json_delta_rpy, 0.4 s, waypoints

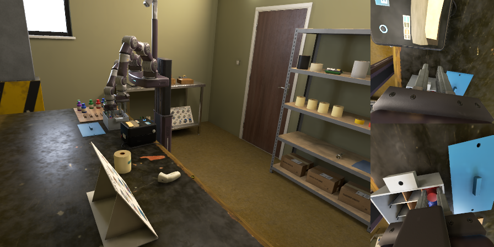R 398 199 968, 0 1 -100, 100 -1 0, 25. L 358 396 1081, 0 0 -100, 100 -1 0, 22. Base. Camera 833 2115 1622, -48 -81 -33, -87 49 5

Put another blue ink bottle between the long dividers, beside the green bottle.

{"right": {"position": {"x": -0.9, "y": 0.1, "z": 13.0}, "rotation": {"roll": -0.1, "pitch": 0.1, "yaw": -0.5}, "grip": 0.42}, "left": {"position": {"x": -0.1, "y": -0.2, "z": 0.1}}}
